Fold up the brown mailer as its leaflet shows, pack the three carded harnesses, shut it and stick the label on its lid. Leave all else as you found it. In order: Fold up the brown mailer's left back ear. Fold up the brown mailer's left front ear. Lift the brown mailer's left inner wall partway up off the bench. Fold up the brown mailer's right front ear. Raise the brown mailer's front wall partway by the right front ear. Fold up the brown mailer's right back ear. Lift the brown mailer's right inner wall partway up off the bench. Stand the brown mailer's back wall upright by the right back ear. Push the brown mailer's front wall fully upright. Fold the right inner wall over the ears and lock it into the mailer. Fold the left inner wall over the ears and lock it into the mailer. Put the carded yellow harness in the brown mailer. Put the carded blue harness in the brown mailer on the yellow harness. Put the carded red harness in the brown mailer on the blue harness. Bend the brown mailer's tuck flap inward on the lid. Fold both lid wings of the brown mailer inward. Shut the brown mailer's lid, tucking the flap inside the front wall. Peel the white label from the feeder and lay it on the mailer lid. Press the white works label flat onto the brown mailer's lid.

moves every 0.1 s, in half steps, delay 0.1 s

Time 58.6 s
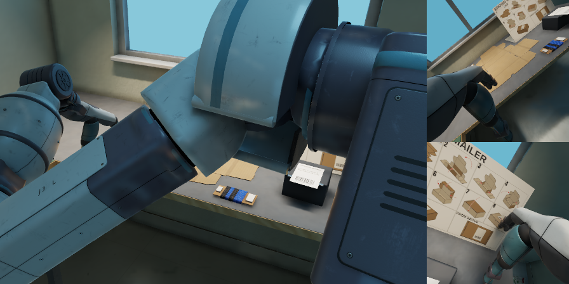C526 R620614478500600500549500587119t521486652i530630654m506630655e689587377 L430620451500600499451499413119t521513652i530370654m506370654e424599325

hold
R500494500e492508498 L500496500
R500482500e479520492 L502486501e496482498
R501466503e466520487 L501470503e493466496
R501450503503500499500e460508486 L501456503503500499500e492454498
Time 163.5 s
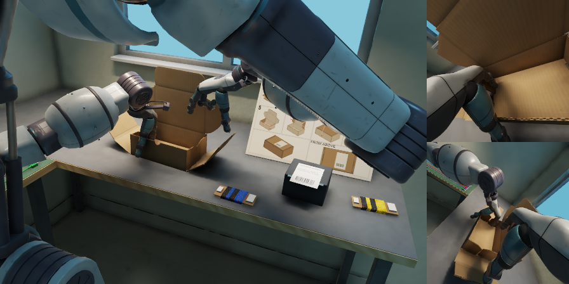C526 R502605494488598515416482551081t522488652i521623654m509555593e579560374 L447641510492599492498492400112t515520649i530379654m505398653e369608412

R519514493502502506500t500510500i500488500
R519512493502502506500t500510500i500489500
R519512495502502506500t500510500i500490500
R519514495502502506500t500511500i500490500
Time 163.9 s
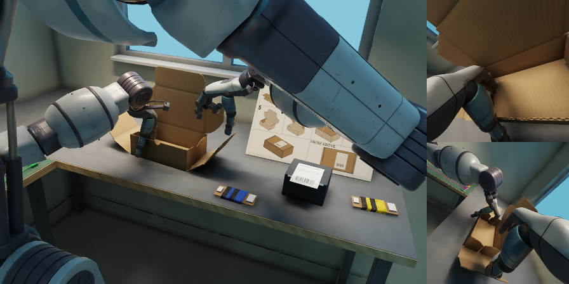C526 R506606491485597517417478551060t521501653i521607654m509555593e580560369 L447641510492599492498492400112t515520649i530379654m505398653e369608412

R519514495t500511500i500489500
R519510495501502504500t500511500i500489500
R519512493502502506500t500511500i501489500
R519514493502502506500t500511500i500495500
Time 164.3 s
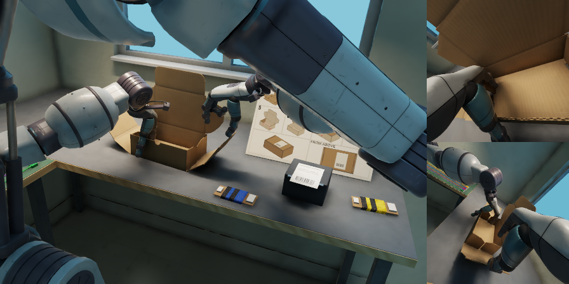C526 R510608489482597518418475552040t521514653i521594655m509555593e581560364 L447641510491599492498492400112t515520649i530379654m505398653e369608412

R519514495502502506500t500510500i501495500e507494480
R519512495t500510500i500497500
R519512495502502506500t500504499i501492499m500500499
R519512495502502506500t500499500i500499500m500499500
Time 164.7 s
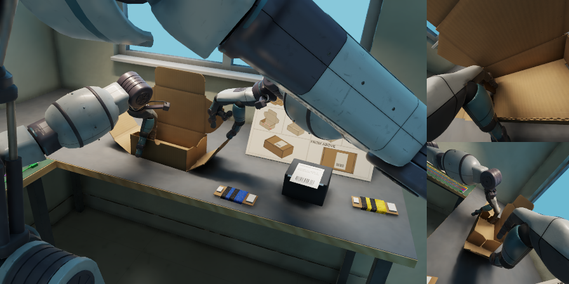C526 R513610487479596520420471553024t521526653i522587655m509555593e583559360 L447641510491599492498492400112t515520649i530379654m505398653e369608412

R519514493502502506500t500500501
R519512493501500504500t500502500i500499500
R519512495501502504500t501514498i502488498m500500497
R519512495502502506500t500502499i500501500m500501500
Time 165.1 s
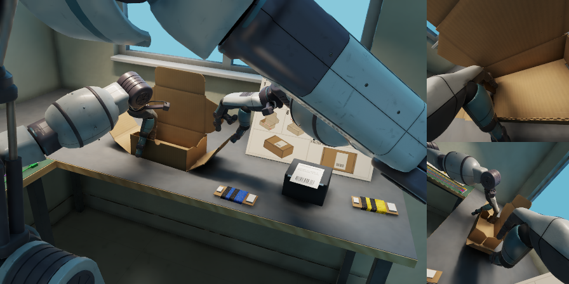C526 R517612485476594522422468553022t521527653i523585654m509554593e583559356 L447641510491599492498492400112t515520649i530379654m505398653e369608412

R519512495502502506500t500499501
R519512493502502506500m500500502
R517512495502502506500t500498501
R519514493
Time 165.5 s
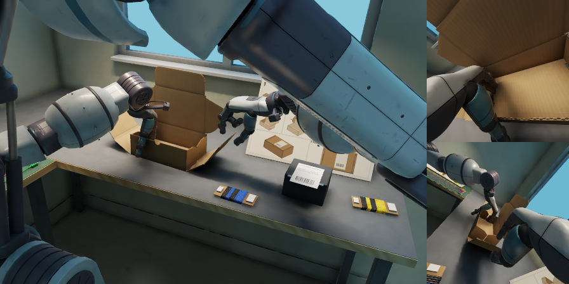C526 R521613483472593524424464554021t521529654i523586654m509554593e583560352 L447641510491599492498492400112t515520649i530379654m505398653e369608412

R519514495499502504500
R519512495502502506500
R519514493502502506500
R519512493502502506500
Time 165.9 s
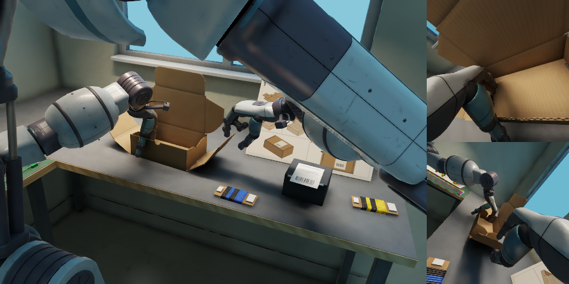C526 R524615481469592525426460554021t521529654i523587654m509554593e583560348 L447641510492599492498492400112t515520649i530379654m505398653e369608412

R519512493
R517514495501500504500
R519512495502502506500
R519514493502502506500
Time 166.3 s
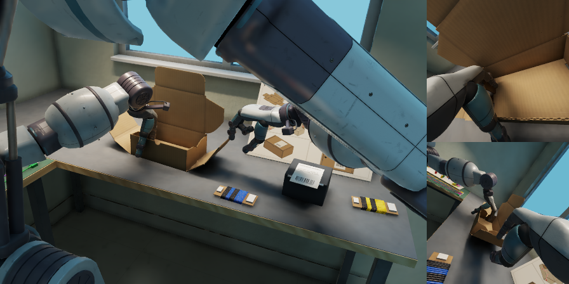C526 R528617479467590527427457554021t521529654i523587654m509554593e582561345 L447641510492599492498492400112t515520649i530379654m505398653e369608412

R519512495501502504500
hold
hold
R499502504
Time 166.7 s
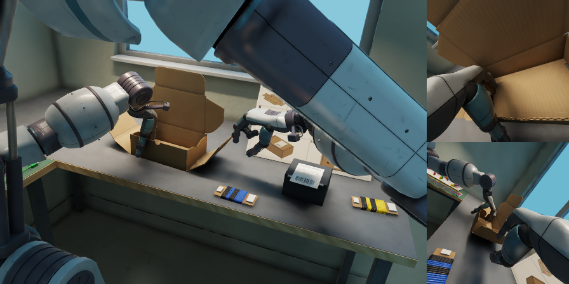C526 R530618477465589528429455554021t521529654i523587654m509554593e582562342 L447641510491599492498492400112t515520649i530379654m505398653e369608412

hold
hold
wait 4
R489534511501500504500e485520506
R476560517504500507500e469542515
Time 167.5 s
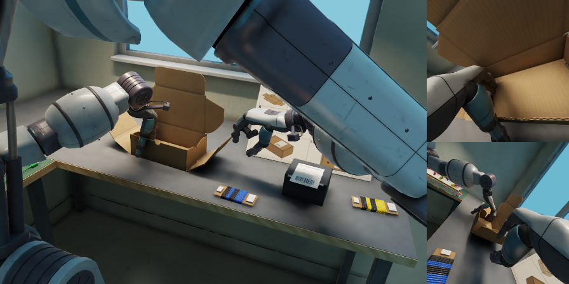C526 R530618477465589528429455554021t521529654i523587654m509554593e582562342 L447641510491599492498492400112t515520649i530379654m505398653e369608412

R455560524504498507500
R445530533503496503500
R436510538503494503500
R436502538501494504500
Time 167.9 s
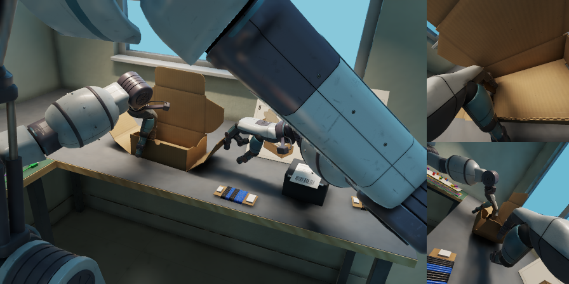C526 R522627481461587530430451552021t521529654i523587654m509554593e576570346 L447641510491599492498492400112t515520649i530379654m505398653e369608412

R437500535502494506500
R439498535503494505500e479524537
R441498534503494505500e479522537
R445500533503492503500e479518539
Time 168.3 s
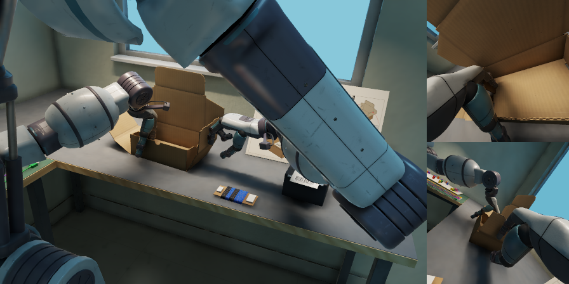C526 R510626488456585530430447548021t521529654i523586654m509554593e570575354 L447641510491599492498492400112t515520649i530379654m505398653e369608412

R447500535501490502500i499501501
R449504534498490499500
R442512532494490491500i499507502
R440518531489492480500i498511502
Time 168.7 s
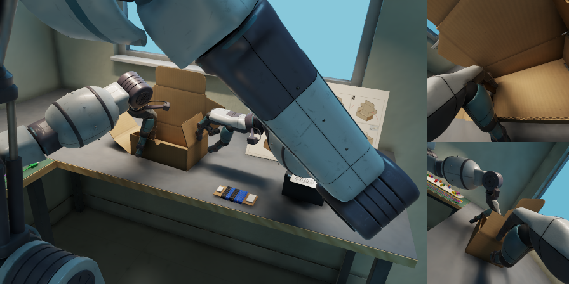C526 R500625494454584528428446543017t521529654i523579653m509554593e567578362 L447641510492599492499492400111t514520649i530379654m505398654e369608412

R445528525482494472500i497518504
R466530519481498466500i498514502
R490522515480500462500
R494524510480500462500
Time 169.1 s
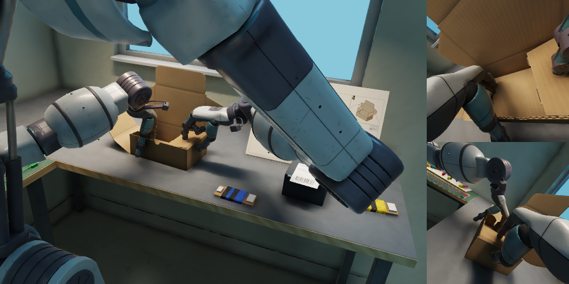C526 R491627498467593518419462544023t521529654i522591656m509554593e567575374 L447642510492599492499492400112t514520649i530378653m505398653e369608412

R495524512480500462500i499500500e505466565
R493526512480500462500i500498500
R493524512481500461500i500496500
R494524510483500465500i500495499
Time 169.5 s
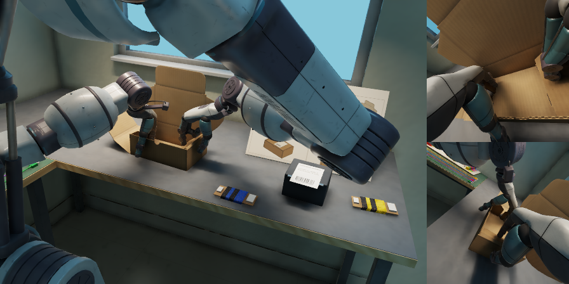C526 R490632498491600505413490547025t521529654i521593656m509554593e568568386 L447642510493599492498492400112t514520649i529377653m505398653e368608412

R500516506488500476500i500495499
Ri500496499
R503504503499500496500i500497500
Ri500496500
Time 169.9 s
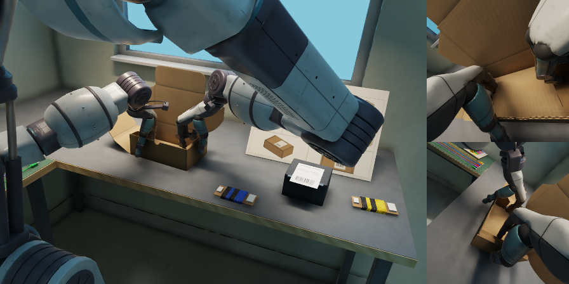C526 R490634499508600497412509548022t521529654i522589655m509554593e566566395 L447642510493599492498492400112t514520649i529377653m505398653e368608412

Ri500496499
Ri500496499
R501508504497500497500t500504500i500497500
R499514502492500484500t500506500i500499500
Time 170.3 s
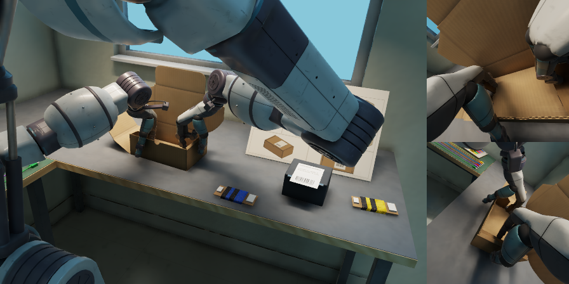C526 R490634499509600497413509548022t521529654i522589655m509554593e566566395 L447642510493599492498492400112t514520649i529377653m505398653e368608412

R497518503488500470500t500506500
R495520503484498465500t500506500
R499520504484498465500t500505500
R501516504488498470500t500505500
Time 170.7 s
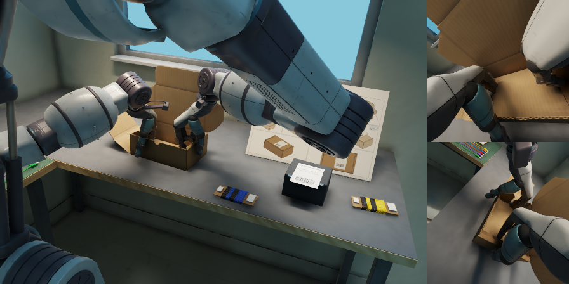C526 R490636498524597491415526546016t522535654i522588655m509554593e562565402 L447642510493599492498492400112t514520649i529377653m505398653e368608412

R504512501492500477500t500508498i501492499m500500499
R504508501494500487500t502519494i503481496m500500496
R504506501t503529489i505471491
R502504501t503527490i504474491m500500496
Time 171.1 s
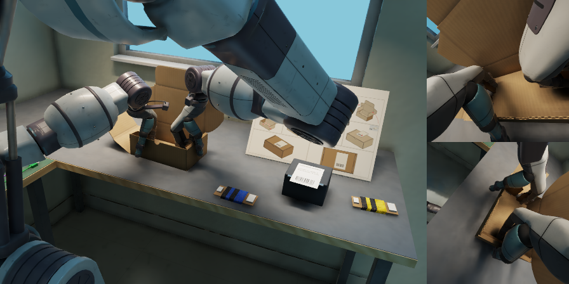C526 R492638498539591485420542544007t521541653i523583654m509554592e559564408 L447642510493599492498492400112t514520649i529377653m505398654e368608412

R499504502t503525491i503483494m500500496
Rt503523491m500500496
Ri503483494m500500496
R497506503i503482493m500500496
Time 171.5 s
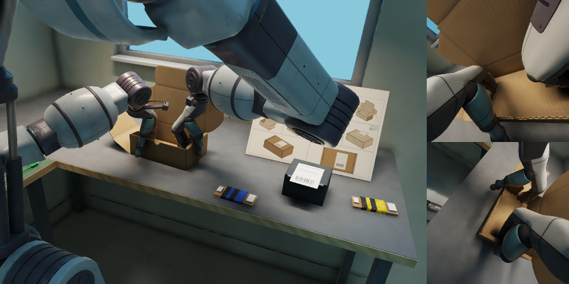C526 R493638498539591485420542544000t522547651i525574652m509554586e559564408 L447642510493599492498492400112t514520649i529377653m505398654e368608412

hold
Rm500500496
hold
hold
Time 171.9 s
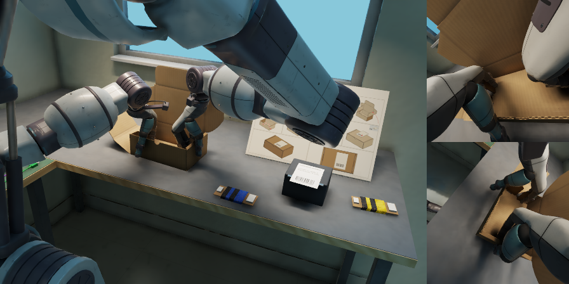C526 R493638498539591485420541544000t522547651i525574652m509555583e559564407 L447642510493599492498492400112t514520649i529377653m505398654e368608412

R499504502502500508500m500500497
R502500501508500521500
R506496498510502530500
R510494497514502536500t504524490i502484494m500499498
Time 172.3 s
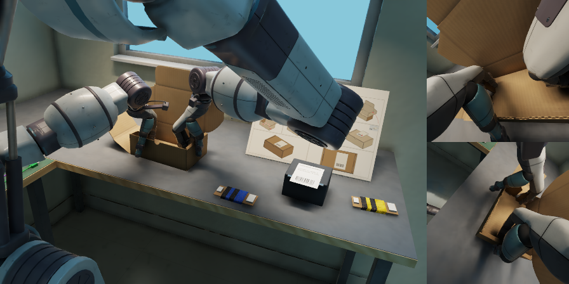C526 R493638498533593487418536544000t522547651i525572652m509557580e561564405 L447642510493599492498492400112t514520649i529377653m505398654e368608411

R512494499514502538500t505525490i502487495m500498499
R516496498515502540500t506527489i502489496m500498499
R516502498513504534500t506529488i501491497m500497500
R518512497512504528500t504528489i502488495m500497500
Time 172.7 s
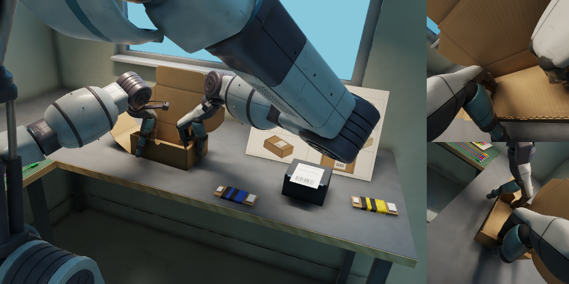C526 R492637498513599495412514546001t521543652i525567650m508561582e565566395 L447642510492599492498492400112t515520649i530377653m505398654e368608412

R517520495508504521500i502489495m500497500e513508461
R517528495m500497500
R519536495m500497500
R521542494
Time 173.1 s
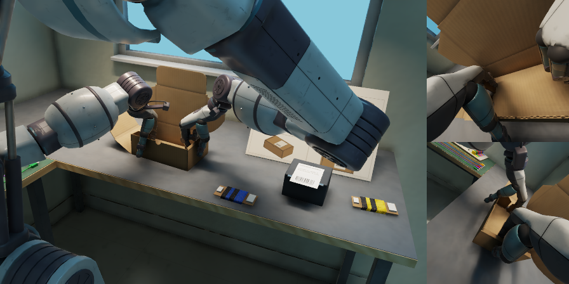C526 R492636498505600500411504546002t521541653i526565650m508562583e567566391 L448642510492599492498492400113t516520649i530377653m506397654e369608412

R521550494
R523556494
R523558492
Li499507503
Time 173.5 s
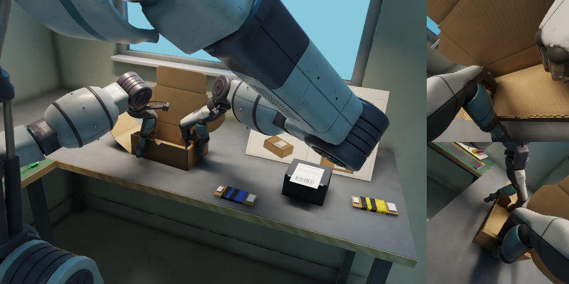C526 R492636498506600501412505546002t521540653i526564649m508562583e567566391 L447642510492599492498492400113t516520649i530377653m506397654e369608412

hold
Li497507503
Li494508502
Rt503527490i501495498 Li492509501
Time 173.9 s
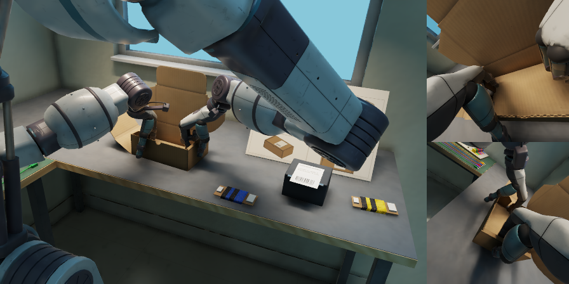C526 R492637498506600501412505546002t521540653i526564649m508562583e567567391 L447642510492599493498493400112t517520649i532378655m507397654e369608412

R523562492t503522493i500499500 Li492501499
R523566492t502519494i499502501
R523568492t502517495i499504501
R506506507498500501500i499504501 L506506507498500501500
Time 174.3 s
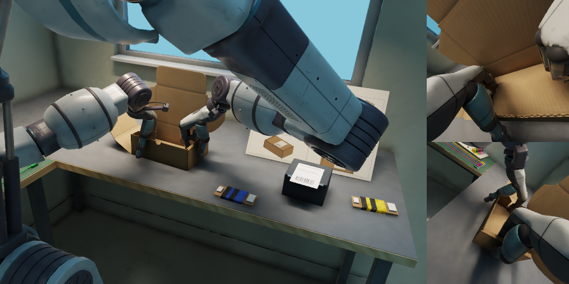C526 R492637498506600501412505547003t521540653i526565650m508562582e567567391 L447642510492599493498492400112t516520649i531378655m507397654e369608412

Rm500497500
hold
hold
Li500499499
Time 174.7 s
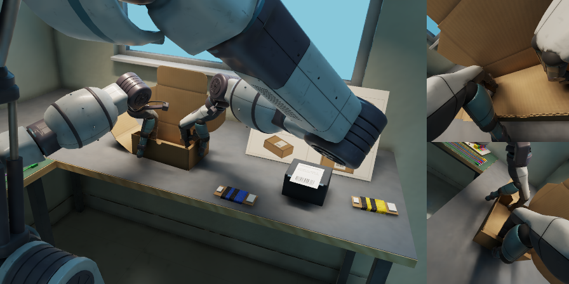C526 R493637499510599499412509546005t521540653i525569651m508561582e567567393 L449642511494600493496492400110t516520649i530379655m506400654e368609412

Rt502514496i500501500 Li501497498
L496512499499496504500i501495498
Rt501513496i500501500 Li499497498
Rt501512496 Li497498499
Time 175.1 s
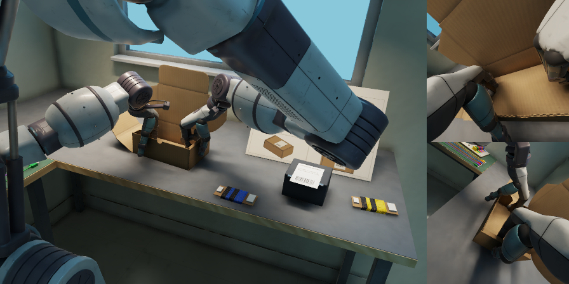C526 R493637499508600500411507546006t521540653i525571651m508561582e567566392 L448641511493600493497493400110t517520649i532378654m507400654e369608412

Rt501512497i500501501 L497514495i495499500
hold
Rt501512497
Li499501501
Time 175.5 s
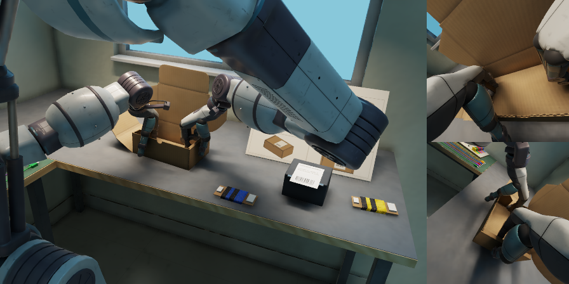C526 R493637499508600500411507546007t521539653i525573652m508560582e567566392 L449641511493600493497493400110t516520649i531378654m507401654e369608412

Rt501512497 Li499502501
Li498503501
Li496503500
Li495503500
Li494502499
